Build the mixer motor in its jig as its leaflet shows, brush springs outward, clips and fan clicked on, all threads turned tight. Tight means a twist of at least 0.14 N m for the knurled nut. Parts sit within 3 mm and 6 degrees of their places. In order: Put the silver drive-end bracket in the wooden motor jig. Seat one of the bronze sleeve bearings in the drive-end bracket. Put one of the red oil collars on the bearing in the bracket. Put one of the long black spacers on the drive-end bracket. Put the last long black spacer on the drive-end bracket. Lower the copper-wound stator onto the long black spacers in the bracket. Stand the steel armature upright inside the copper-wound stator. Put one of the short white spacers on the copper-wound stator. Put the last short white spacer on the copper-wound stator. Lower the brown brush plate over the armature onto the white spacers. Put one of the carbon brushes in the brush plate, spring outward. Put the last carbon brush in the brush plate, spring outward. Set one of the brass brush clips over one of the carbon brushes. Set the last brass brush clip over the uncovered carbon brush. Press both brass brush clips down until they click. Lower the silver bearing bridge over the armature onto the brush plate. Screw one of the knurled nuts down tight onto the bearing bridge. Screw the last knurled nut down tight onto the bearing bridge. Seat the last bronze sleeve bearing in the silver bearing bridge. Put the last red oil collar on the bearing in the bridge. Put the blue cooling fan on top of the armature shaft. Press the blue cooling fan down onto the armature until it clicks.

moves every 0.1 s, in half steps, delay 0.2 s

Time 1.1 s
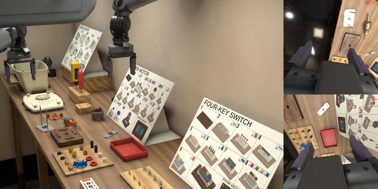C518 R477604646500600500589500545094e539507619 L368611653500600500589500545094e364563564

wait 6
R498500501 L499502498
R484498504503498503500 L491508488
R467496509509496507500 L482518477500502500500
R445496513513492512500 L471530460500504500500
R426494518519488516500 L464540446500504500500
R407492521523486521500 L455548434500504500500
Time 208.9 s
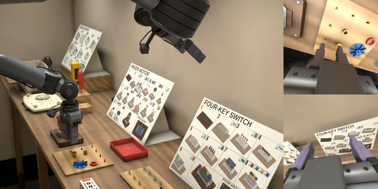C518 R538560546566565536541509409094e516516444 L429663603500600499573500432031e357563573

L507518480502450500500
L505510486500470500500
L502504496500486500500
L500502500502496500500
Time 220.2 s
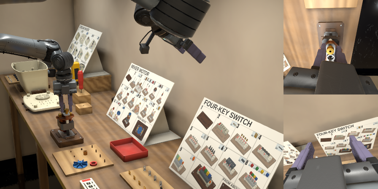C518 R538560546566565536541509409094e516516444 L418641640501600499415500447025e352558599

L500500500502396502500
L500500500502398502500
L502500500500396500500
L500500502500396500500
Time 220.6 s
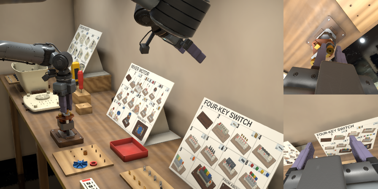C518 R538560546566565536541509409094e516516444 L417641639500600500479500402025e356562585

L500500500502398500500
L500500500502398500500
L500500500500396500500
L500500500500396500500
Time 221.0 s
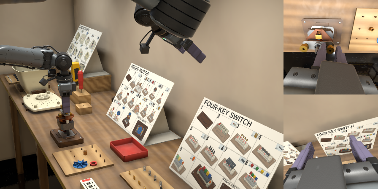C518 R538560546566565536541509409094e516516444 L417641639501600500547500412025e360563576

L502500500502398500500
L500500500502398502500
L500500500500396502500
L500498502500396500500
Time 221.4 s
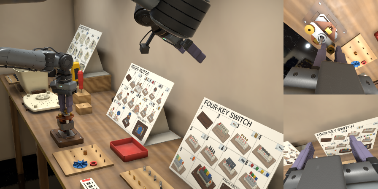C518 R538560546566565536541509409094e516516444 L417642639500600500596500472025e363563570

L500500500500396500500
L500500500502396500500
L500500500502398502500
L500500500500398502500
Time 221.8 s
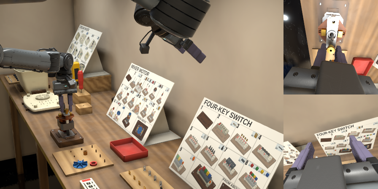C518 R538560546566565536541509409094e516516444 L417641639500600500586500551025e369563567

L502500502500400500475
L500500500500410500500
L500500500500426500500
L500500500500458502500
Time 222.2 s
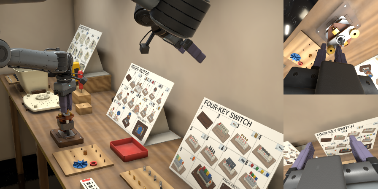C518 R538560546567565536541509409094e516516444 L418641639500600500519500598025e377563566

hold
L498500498500500500500
hold
hold
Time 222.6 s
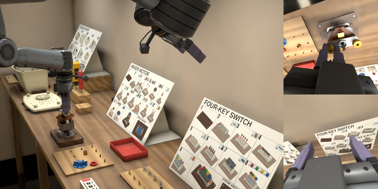C518 R538560546566565537541509409094e516516444 L418641640499600500500500600018e380562566

hold
L500500498500532500500
L500500498500566500500
L498500498500588500500
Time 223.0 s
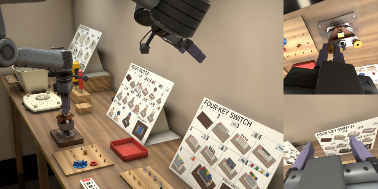C518 R538560546566565537541509409094e516516444 L418641640500600500509500600018e378562566

L498500498500600502500
L498500498500606502500
L498500498500608500500
L500500498500608500500
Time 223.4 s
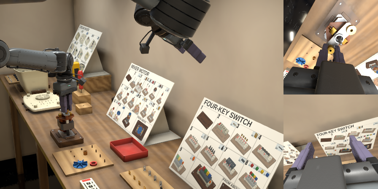C518 R538560546566565537541509409094e516516444 L418641640500600500572500570018e371563567

L500500498500608502500
L500500498500608502500
L500500498500606500500
L500500498500604500500
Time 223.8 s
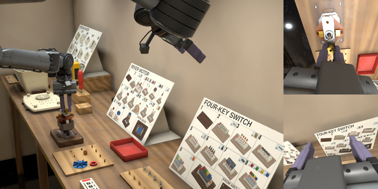C518 R538560546566565537541509409094e516516444 L418641640500600501600500495018e365563569

L500500498500604500500
L500500498500604502500e480500533
L500500498500604502500
L500500498500604500500
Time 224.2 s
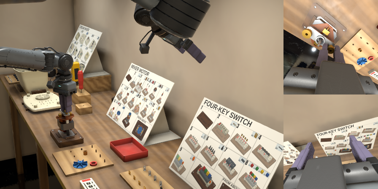C518 R538560546566565536541509409094e516516444 L417641640500600501566500425018e360563574

L502500498500604500500
L502500498500604500500
L502500498500604500500
L502500498500604500500
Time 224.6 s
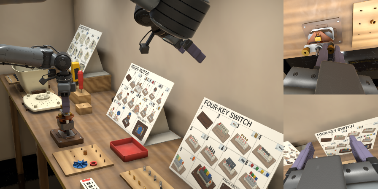C518 R538560546566565537541509409094e516516444 L417641640501600500491500400018e357562583

L502500498500604500500
L502500498500602500500
L500500498500602500500
L500500496500602500500
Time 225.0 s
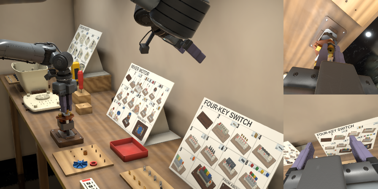C518 R538560546566565537541509409094e516516444 L417641640500600500416500445018e352559597

L500500496500604500500e489474558
L500500496498604500500
L500500496498604500500
L500500496500604500500
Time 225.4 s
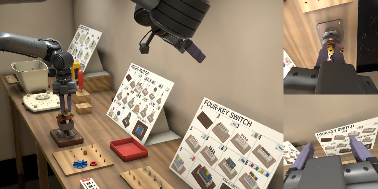C518 R538560546566565537541509409094e516516444 L417641640500600500401500512018e349553611

L500500496500604500500e500476542
L500500496500602502500
L500500496500602502500
L500500498500604500500
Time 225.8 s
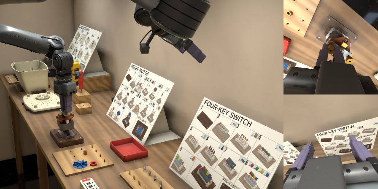C518 R538560546567565537541509409094e516516444 L418642640500600500447500585018e349547621

L500500498500604500500e505476530
L500500498500604500500
L500500498500602500510
L500500498500592500507
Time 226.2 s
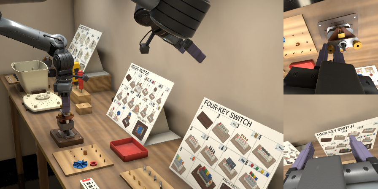C518 R538560546567565536541509409094e516516444 L418642640500600500524500597018e350541628

L500500498500574502500
L500500498500542502500
hold
L502500500
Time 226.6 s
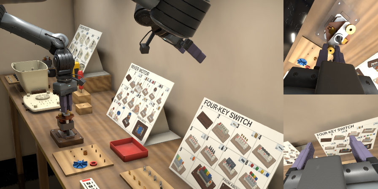C518 R538560546567565536541509409094e516516444 L417642639499600500564501577025e351537633

hold
hold
hold
hold
hold
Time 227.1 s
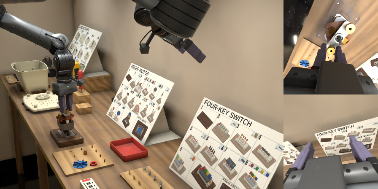C518 R538560546566565536541509409094e516516444 L417642639499600500564500577025e351537633

L500500500500470498500e495510488
L500500500500436498500
L500500498500414500500
L502500500500402500500
L500500500500396500500e494526468
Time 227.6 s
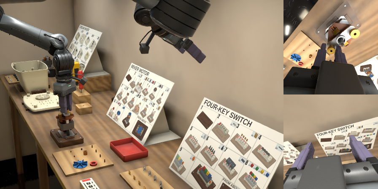C518 R538560546566565536541509409094e516515444 L417642639500600500528500596025e350540630

L498500500500396500500
L500500500500396500500
L500500500500396500500e498528460
L500500500500394500500
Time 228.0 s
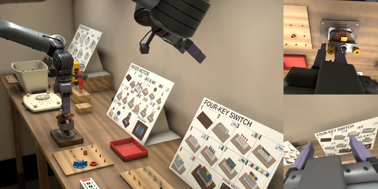C518 R538560546566565536541509409094e516516444 L417642639500600499451500587025e349545623

L500502498500396500500
L502500500500396500500e504528452
L500500500500396500500
L500500500500396502500
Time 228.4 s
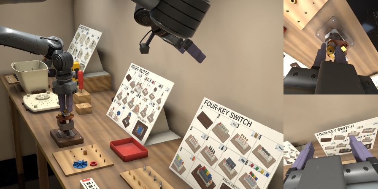C518 R538560546566565536541509409094e516516444 L418642639501600499401501515025e349552613

L500500502500396502500e515528441
L502500500500396500500
L500502498502396500500
L500500500502396500500
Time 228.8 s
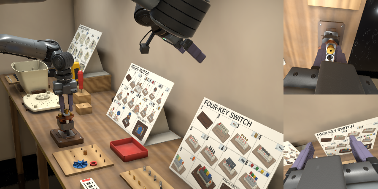C518 R538560546566565536541509409094e516516444 L418642639501600499421500439025e352558600

L500500500500396500500
L500500500500398500500
L500500500500398500500
L500500500500396502500
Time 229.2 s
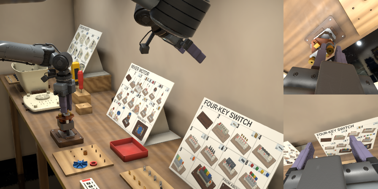C518 R538560546566565536541509409094e516516444 L418642639501600500479500402025e356562586

L500500500502396502500
L502500502502398500500
L500500500502398500500
L500500500500396500500
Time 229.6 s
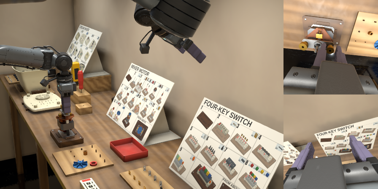C518 R538560546566565536541509409094e516516444 L417642639500600500556500417025e360563577

L500500500500396500500
L502498500502396500500
L500498500502398500500
L500500500500398500500
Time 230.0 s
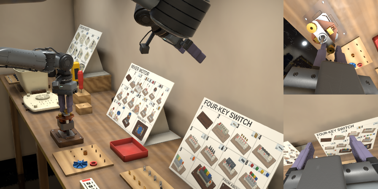C518 R538560546566565536541509409094e516516444 L418642639500600500599500483025e363563570

L500500502500398500500
L500500502500398502500
L500500500500396502500
L500500500500396500500
